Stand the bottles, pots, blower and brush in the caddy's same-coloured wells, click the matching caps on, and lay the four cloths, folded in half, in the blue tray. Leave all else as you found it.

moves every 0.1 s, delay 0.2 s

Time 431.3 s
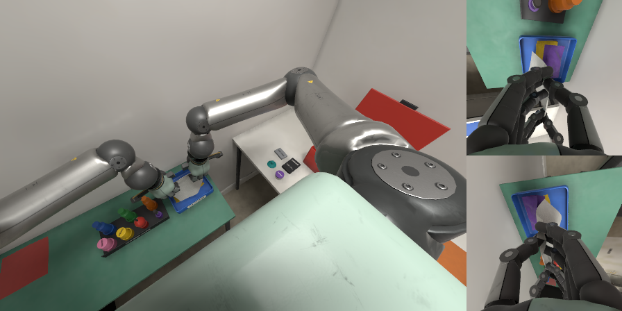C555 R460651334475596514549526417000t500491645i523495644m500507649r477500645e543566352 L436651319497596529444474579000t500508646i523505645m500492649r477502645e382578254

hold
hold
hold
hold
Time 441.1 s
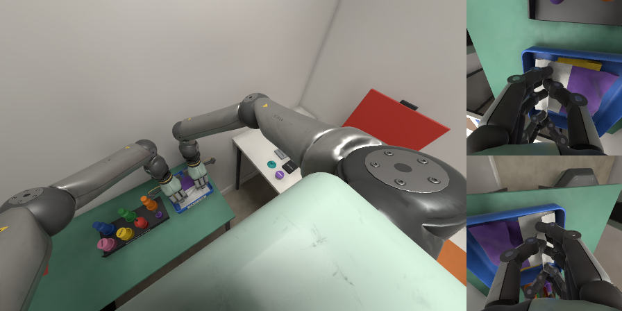C555 R460688338509597476556475421000t500492645i523495644m500507649r477500645e515579343 L437688322519597484447524581000t500507646i523505645m500491649r477502645e406581272

R498504503 L497503504
R498503503 L498503502
R498502502 L498502501501500500500
R498501502501500500500 L498501501
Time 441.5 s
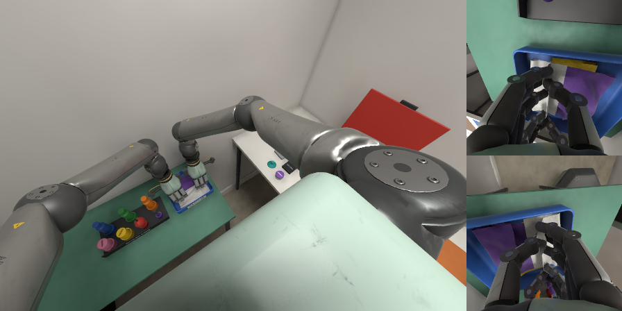C555 R458690340509597476556475421000t500492645i523495644m500507649r477500645e513580341 L436690324520597483447525581000t500507646i523505645m500491649r477502645e410582274

R499501502501500501500 L497501501502500501500
R499501502501500501500 L499501502
R499500502502500501500 L498500502501500501500
R498500502502500501500 L498500502502500501500
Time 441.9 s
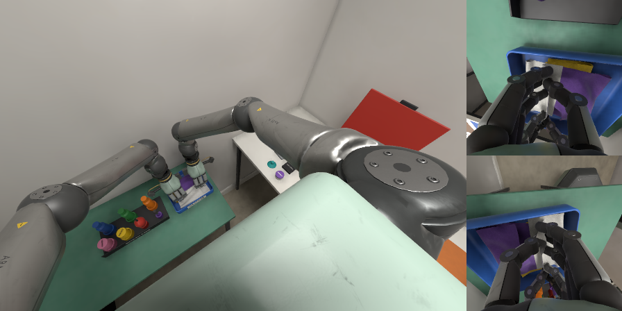C555 R457691341508597477556476421000t500492645i523495644m500507649r477500645e511581341 L435691326519597484447523581000t500507646i523505645m500491649r477502645e411582274

R498500502 L498501501
R498501502501500501500 L498501500501500501500
L499500500501500501500
hold
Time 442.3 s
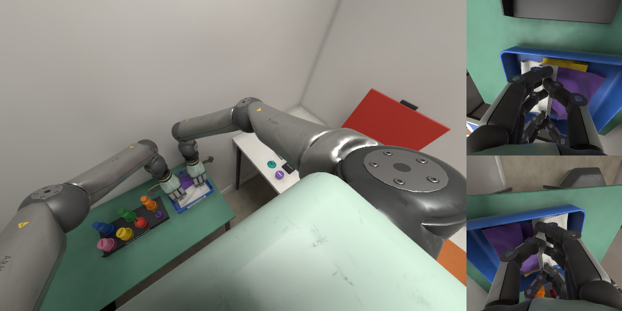C555 R456691343507597478556478420000t500492645i523495644m500507649r477500645e511581340 L434692327518597486446521582000t500507646i523505645m500491649r477502645e411583274

hold
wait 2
R500499499i500501500 Li500499500
R499498500t500504497i500506501m500494496r500504501 L499498499t500494497i500495501m500507497r500496501
R498498501t500496499i500515502m500503497r500512502 L498498500t500504498i500485502m500499497r500487501
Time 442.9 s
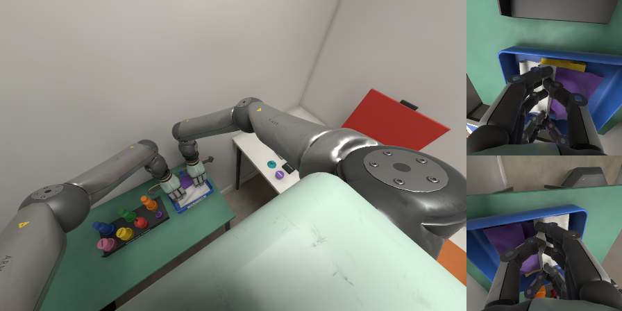C555 R456692343506598479557479420000t500492645i523495644m500507649r477500645e511581340 L434692328517598487446520582000t500507646i523505645m500491649r477502645e412583274

Rt500490500i500520502m500509497r500516502 L499498501t500510499i500480502m500493497r500483501
R499499501t500489500m500510498r500514501 L499498500t500512500m500492498r500484501
R499498501t500491501i500511501 L498498500i500489501m500492500r500490501
R498496501m500504500 L498497501t500505500m500496500
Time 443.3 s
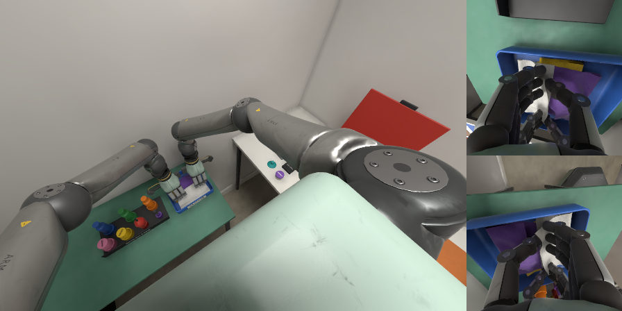C555 R455691344506598479557479420006t500488644i523509646m500511646r477511646e510581340 L433691329517598487446520582005t500512644i523491646m500489646r477490646e412582275

R498494501t500498500 L498495502t500502500
R498493502 L498492502i500499500
R497492503 L497491502
R497491503 L497491502
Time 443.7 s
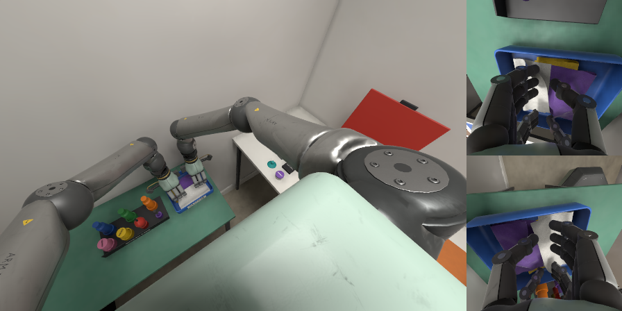C555 R454690345506598479557479420018t500481645i523517647m500517646r477517646e509580340 L432690330517598487446520582018t500519645i523483647m500483646r477483647e413582275

R498491503501500500500t500498500i500502500m500502500r500502500 L498491501t500502500i500498500m500498501r500498500
R499490502502500501500t500494500i500506500m500506500r500506500 L499490501501500501500t500505500i500495500m500495500r500494500
R499487501503501502500 L499488500503499502500t500506500i500494500m500494500r500494500
R500485500504501503500 L499485499504499503500
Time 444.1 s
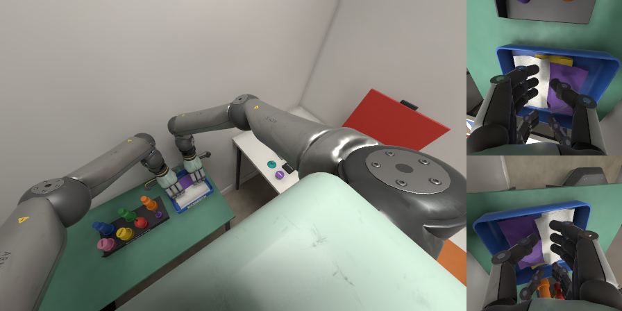C555 R453687347506598480557480420019t500481645i523518647m500518646r477518646e509578340 L431687331517598487446520582019t500519645i523482647m500482647r477483647e413580276

R500483499505500503500 L499483498505500503500
R500483498505500503500 L501483498505500503500
R501484497505501504500 L501484497506499504500
R503484495506501505500 L503485495507499504500
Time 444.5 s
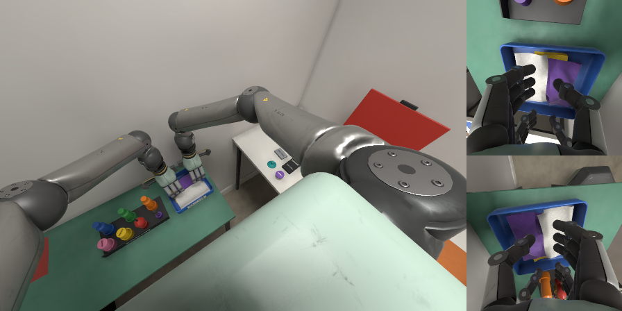C555 R453680347502599486557487419029t500476645i523523647m500523646r477523646e514575344 L430680332513599493445513583029t500524645i523477647m500477646r477477647e405576273

R505485493508500505500 L504485492507500505500
R507486491508500505500 L506486490508500506500
R507488489508501505500 L507488489508499505500
R507489488508501506500 L508489489508499505500
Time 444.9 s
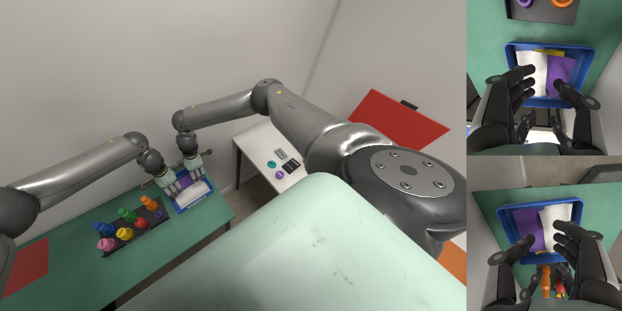C555 R454674346495600496557500418030t500475645i523523647m500523646r477523646e523572348 L432674330506600504444500583030t500525645i523477647m500477646r477477647e396573268

R507489489507501506500 L508489489507499505500
R507491491506501504500 L506492490506500504500
R505494493504500503500 L505494493504500503500
R502497496502500501500
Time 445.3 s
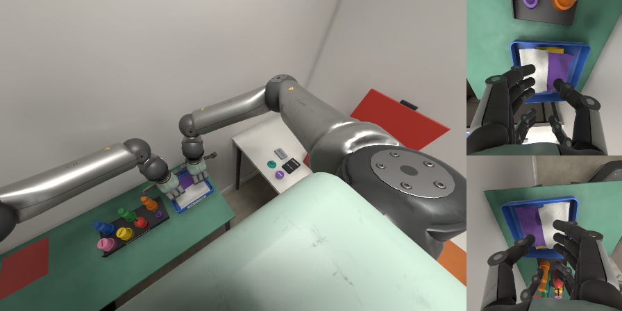C555 R457669342486599508555514418030t500475645i523523647m500523646r477523646e532570350 L435670326498599516443486581030t500525645i523477647m500477646r477477647e390572265

L501498498501500500500
R500499499
hold
hold
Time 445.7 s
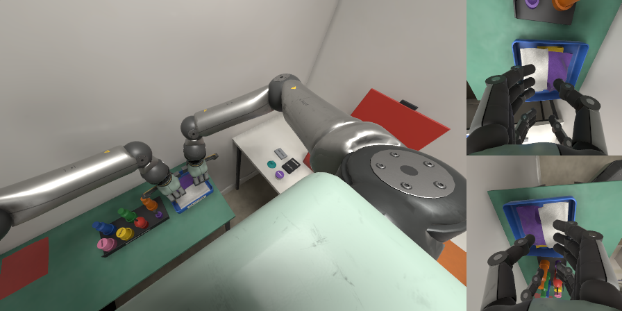C555 R457669341485598510555517418030t500475645i523523647m500523646r477523646e534570351 L435669325496598519444483581030t500525645i523477647m500477646r477477647e389571264

B497506500
B492516500
B487529499
R497497494501500500500 B482539499
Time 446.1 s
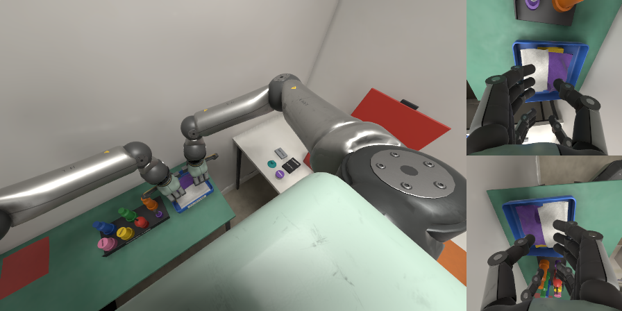C555 R457669340485598510555517418030t500475645i523523647m500523646r477523646e534570350 L435669324496598518444483581030t500525645i523477647m500477646r477477647e388571263

B478548499
B475553500
B473556499
B473556499
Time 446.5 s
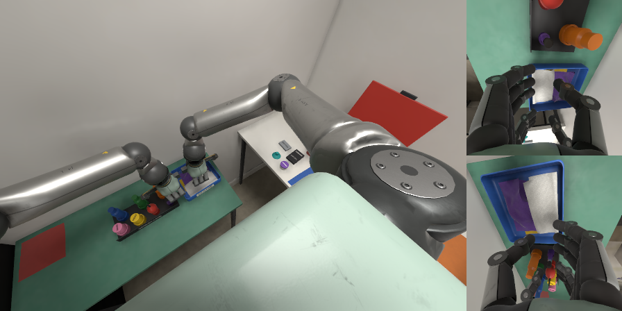C555 R457668340485598511555517418030t500475645i523523647m500523646r477523646e536570353 L435668324496598519444483581030t500525645i523477647m500477646r477477647e390571265

B474555499
B477550499
B480543500
B484534500
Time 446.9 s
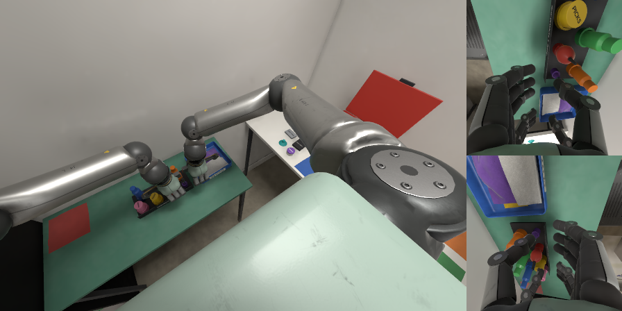C555 R458668341485598511554517418030t500475645i523523647m500523646r477523646e536570354 L435668325496598519444483581030t500525645i523477647m500477646r477477647e391571267

B488525500
B494513500
hold
hold
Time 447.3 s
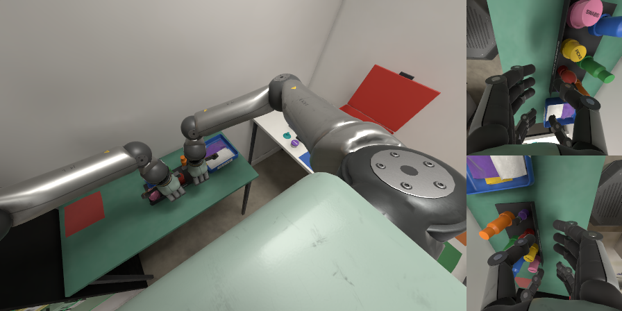C555 R458668341485598511554517418030t500475645i523523647m500523646r477523646e536570353 L436669326497598519444483581030t500525645i523477647m500477646r477477647e390571266

R504503496502500502500t500498500i500502500m500502500r500502500 L497500498501500501500t500498500i500502500m500501500r500502500 B500500500
R504505489504500503500t500494500i500506500m500506500r500506500 L489499491502500502500t500495500i500506500m500504500r500505500
R505505483505501503500t500492500i500508500m500508500r500508500 L481499484503500503500
R505506484505501503500 L476499482504500504500t500495500i500506500m500504500r500505500
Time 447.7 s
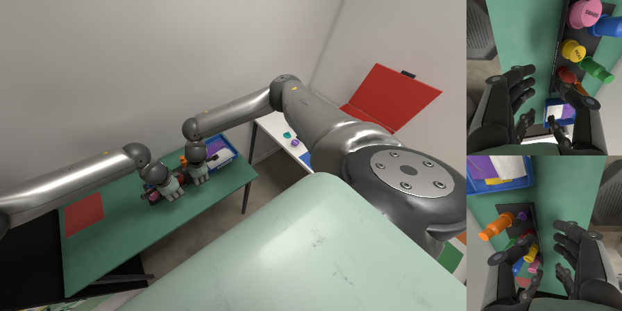C555 R458670339483598512554520418031t500475645i523524647m500524646r477523646e534570349 L433669324495598519444481581029t500524645i523478647m500477646r477478647e388571262

R506507486505501504500 L474501483504500505500t500495500i500504500m500504500r500504500
R507508488505501504500 L474501483504500505500m500504500
R507508487505501504500 L473501483504500505500t500497499i500502499m500501500
R506508486505500504500 L473501482504500505500t500499500i500501500r500501500
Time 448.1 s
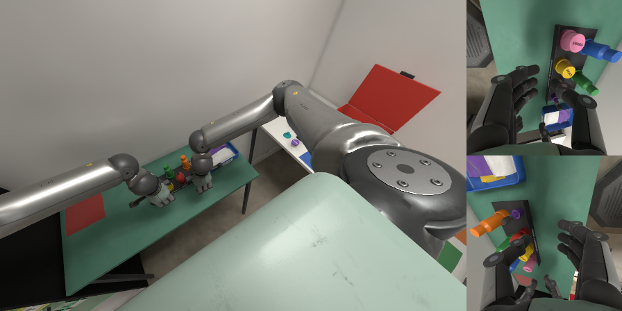C555 R461673334478596520552529419045t500468645i523531647m500531646r477530646e538574351 L424669318489596525445473579019t500519645i523484647m500482646r477483647e382571257

R506507486505500504500 L473501481504500505500m500502500
R506507486505501504500 L472501482504500505500
R506508486505501504500 L471502484504500506500e487496478
R507508487505501504500 L471503487504500505500e488494479
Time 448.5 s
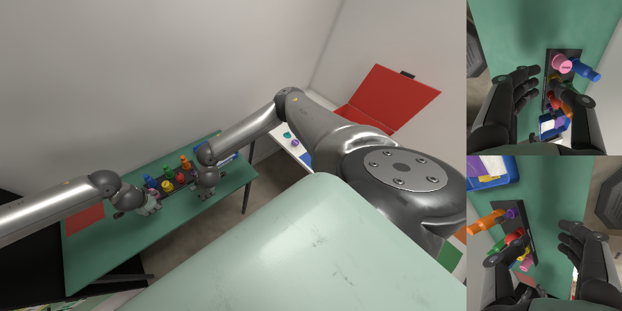C555 R463676329473593526550536421046t500467645i523531647m500531646r477531646e540578349 L413669311483594530447466578016t500517645i523485647m500483646r477485647e374570245

R507508487505501504500 L470504491503500503500e489497477
R506508488505501504500 L470504493e491498478
R506508487504500503500 L468505495
R506507487504500503500 L468506499
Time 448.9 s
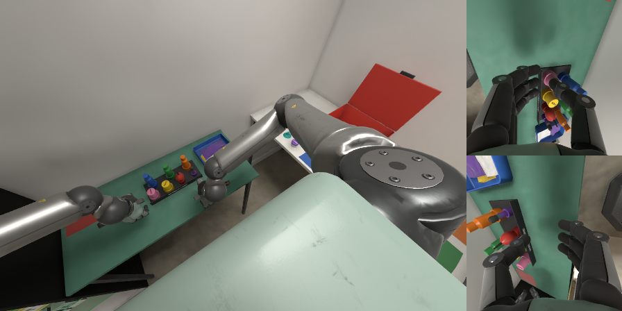C555 R465680323468588534545546424046t500467645i523531647m500531646r477531646e541583347 L398671306477591535450458576014t500517645i523485647m500485646r477485647e368568235

R505508488504500503500 L469507500
R505508489504500503500 L469507501
R505507489504500503500 L468506501
R505507489504501503500 L469506501
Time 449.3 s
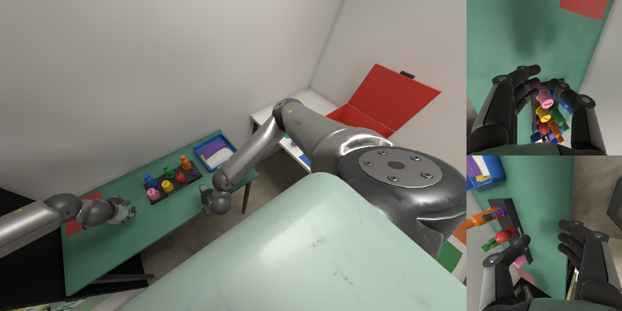C555 R467683319465585539544552426046t500467645i523531647m500531646r477531646e541585346 L386674306477591535450458576014t500517645i523485647m500485646r477485647e365567228

R505508489503501502500 L469506501
R506508489503500502500 L468507501
R505508489504500503500 L469506501
R505508490504500503500 L469506501e500499501
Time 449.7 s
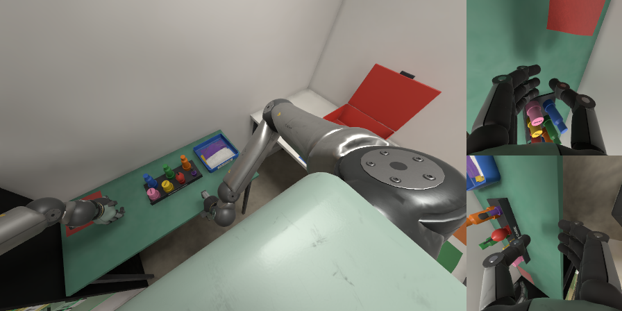C555 R469687314462581545541558429046t500467645i523531647m500531646r477531646e534585346 L370678307477591535450458576014t500517645i523485647m500485646r477485647e364567224

R506508489503500502500 L469506501
R506507490503501502500 L469506502
R506508490503501502500 L470507501
R505507491503500502500e478506488 L469506501
